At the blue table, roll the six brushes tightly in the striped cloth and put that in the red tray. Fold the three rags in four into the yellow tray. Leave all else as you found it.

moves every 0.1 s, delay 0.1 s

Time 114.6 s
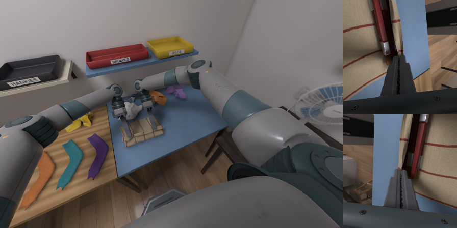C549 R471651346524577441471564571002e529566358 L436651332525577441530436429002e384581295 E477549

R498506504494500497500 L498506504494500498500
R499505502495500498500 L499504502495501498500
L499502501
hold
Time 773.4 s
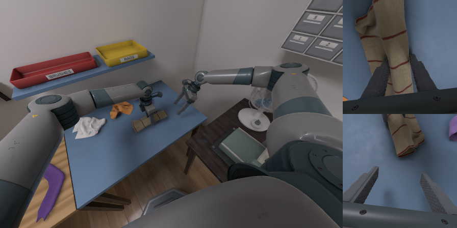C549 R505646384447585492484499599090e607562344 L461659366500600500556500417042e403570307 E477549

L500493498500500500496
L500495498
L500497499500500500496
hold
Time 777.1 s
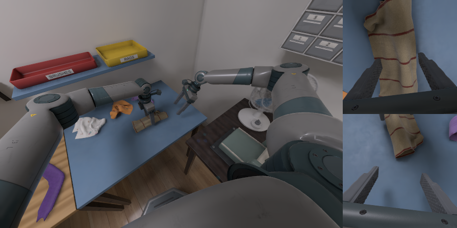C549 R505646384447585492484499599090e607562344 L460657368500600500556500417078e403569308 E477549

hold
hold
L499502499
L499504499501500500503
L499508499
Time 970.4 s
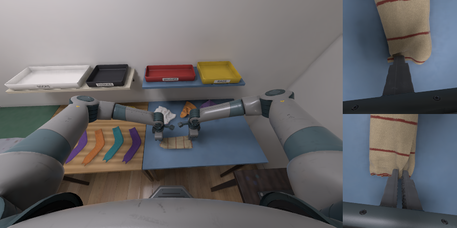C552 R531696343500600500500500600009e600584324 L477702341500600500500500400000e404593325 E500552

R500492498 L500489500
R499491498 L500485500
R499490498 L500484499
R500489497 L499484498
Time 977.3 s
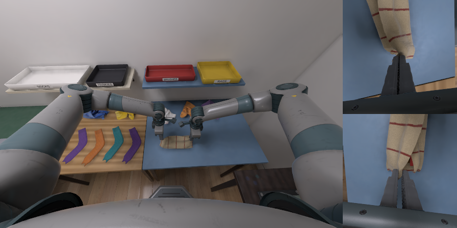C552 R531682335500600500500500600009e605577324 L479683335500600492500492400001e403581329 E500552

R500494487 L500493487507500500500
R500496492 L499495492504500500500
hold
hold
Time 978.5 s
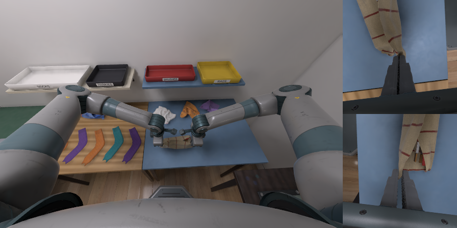C552 R531678324500600508500492600009e608577322 L479678324500600509500509400001e400582328 E500552

R500499477507501500500 L500499477506500500500
R500503478506500500500 L500503478506500500500
R499506480505500500500 L500507480505500500500e507514497
R499510480504500500500 L500511480505500500500e508516496
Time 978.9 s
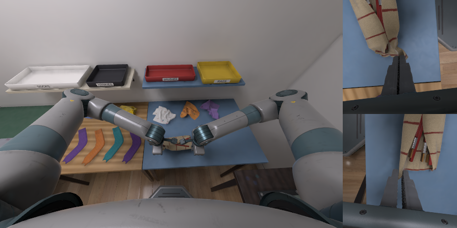C552 R531678316500599517500483599009e608582321 L479678316500599517500517401001e401586327 E500552

R499512482504500500500 L499512482505500500500
R499513483504500500500 L500513483504500500500
R500511486504500500500 L500511485503500500500
R500508489503500500500 L500509488503500500500
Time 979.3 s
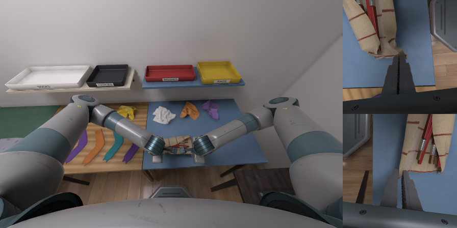C552 R531683310500598522500478598009e607589319 L479683310500597522500522403001e404593326 E500552

R500505492 L499505493
hold
hold
hold
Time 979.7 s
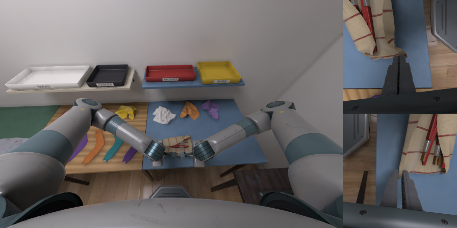C552 R531685308500597524500476597008e606593318 L479685308500597524500524403001e405596325 E500552

R500494504499500500500 L500494504498500500500
R500489508497500500500 L500488508497500500500
R500484513496500500500 L500482513495500500500
R500483515494500500500 L500481515495500500500
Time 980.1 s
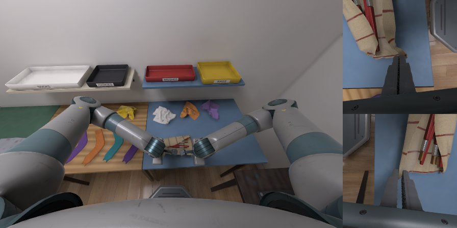C552 R531683310500598522500478598008e607591318 L479683310500598522500522402001e404594325 E500552

R500483517494500500500 L500480517494500500500
R499484518494500500500e502472509 L500482517494500500500
R500486518494500500500 L500485517494500500500
R500488518494500500500 L499488518494500500500
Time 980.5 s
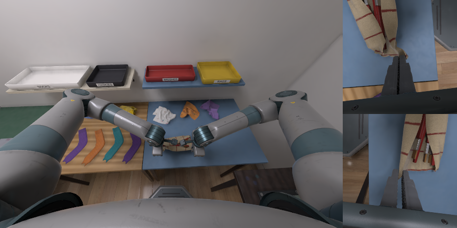C552 R531677316500599515500485599009e608582321 L479676316500599515500515401001e402586328 E500552

R500490519493500500500 L499489518494500500500
R500492520493500500500 L500490518494500500500
R500492520494500500500 L500491518494500500500e498484504
R500493518495500500500 L500492517494500499500e498485503
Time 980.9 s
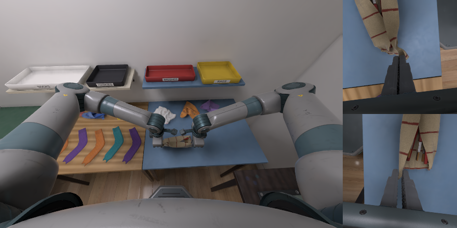C552 R531674323500600506500494600009e609575323 L479673323500600507500507400001e400579329 E500552

R499494515496500500500 L500494514495500499500
R499495511496500500500 L500495510496500500500
R499497506 L499497505498500500500
hold
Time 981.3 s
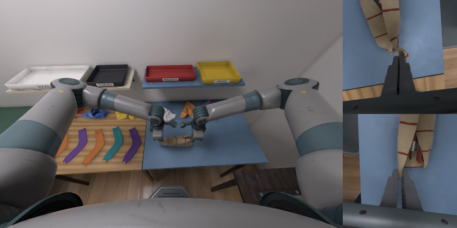C552 R531672329500600500500500600009e608571324 L479671328500600500500500400001e400575330 E500552

R500499500
hold
hold
hold
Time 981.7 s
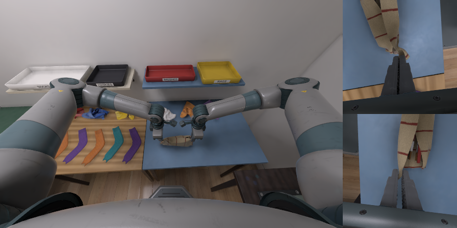C552 R531672329500600500500500600009e608571324 L479671328500600500500500400001e399575330 E500552

R500500493 L500501495
R500501488 L500502489
R500501482 L500504484
R500501479 L500504481
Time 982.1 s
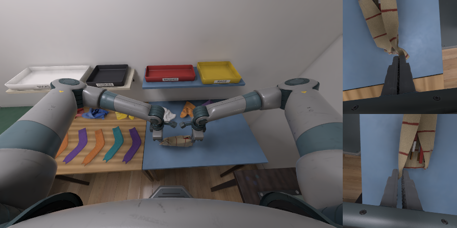C552 R531673327500600500500500600009e608571323 L479671326500600500500500400001e399575330 E500552

R500502477 L499505479
R500504478 L499506480
R500505479499500499500 L499508480499500500500
R500507480 L500509481
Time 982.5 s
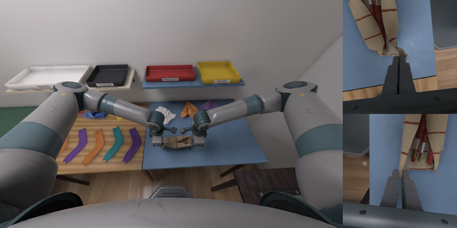C552 R531674320500600500500500600009e609574323 L479674320500600500500500400001e399578329 E500552

R500509480498500500500e497509499 L500511480498500500500
R500512480497500500500e498509499 L500511480497500500500
R500513482496500500500 L500513481496500500500
R499514483496500500500 L500513483496500500500
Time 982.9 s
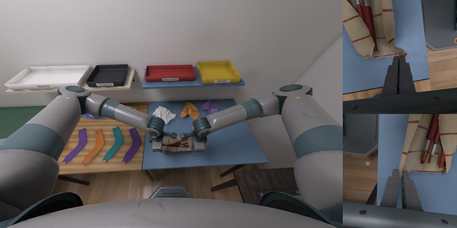C552 R531677313500600498500502600009e608577322 L479678313500600497500497400001e400583328 E500552

R499515484496500500500 L500514485497500500500
R499515485497500500500 L500515486497500500500
R500515487496500500500 L500516486496500500500
R500515487496500500500 L500516487495500500500
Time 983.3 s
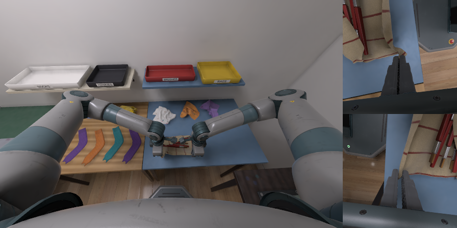C552 R531683307500600493500507600009e607581321 L479683308500600493500493400001e401587327 E500552

R500516490495500500500 L500516489495500500500
R500516492495500500500 L500516492495500500500e503508498
R500517495494500500500 L500516496494500500500e503506499
R500517498492500500500 L499517498492500500500e503506499
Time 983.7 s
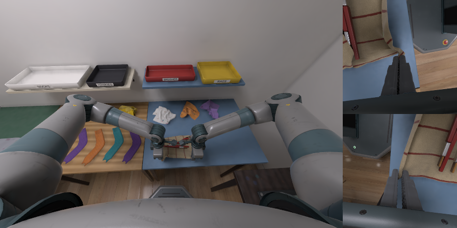C552 R531689304500599486500514599009e606585321 L479689304500599487500487401001e401591325 E500552

R500517501491500500500 L499517501491500500500
R500516503490500500500 L499517503490500499500
R499515507490500500500 L500515508490500499500
R499513511489500500500 L500512512490500500500
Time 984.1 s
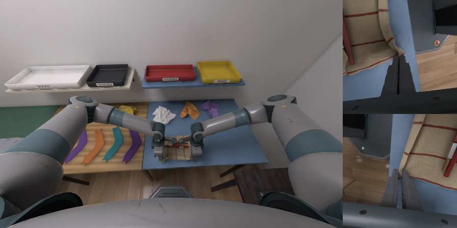C552 R531695305500597475500525597009e604588321 L479696305500597475500475403001e402593325 E500552

R499510514490500500500 L501510514490500500500
R500507514492500501500 L500508514492500500500
R500504509 L500505509495500500500
R500501504498500500500
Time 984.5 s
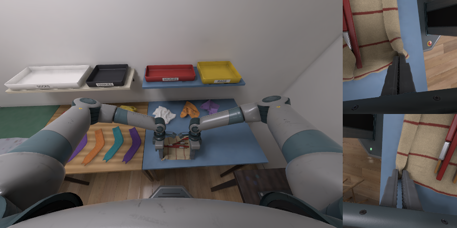C552 R531699310500593464500536593009e601590321 L479699310500593464500464407001e405596324 E500552

hold
R499499499
hold
L500499500500500500510
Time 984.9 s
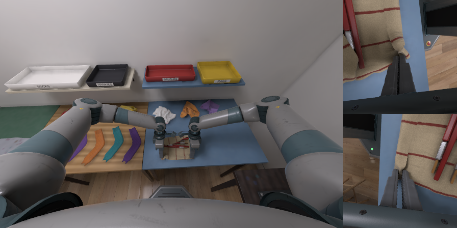C552 R531699311500593463500537593009e600590322 L479700311500593463500463407001e406596325 E500552

L500499500500500500507
hold
R501499499
R500499499500500500505 L499498499500500500508
R500498500e497497502 L499498500
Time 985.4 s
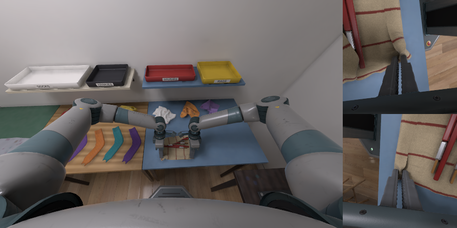C552 R531699311500593463500537593009e600590322 L479700311500593463500463407006e406596325 E500552

R500497501500500500506 L499497501500500500506
R500496502501500500500 L500496502
R500494503502500500506 L500494502501500500506
R500491504503500500500 L500491503503500500500
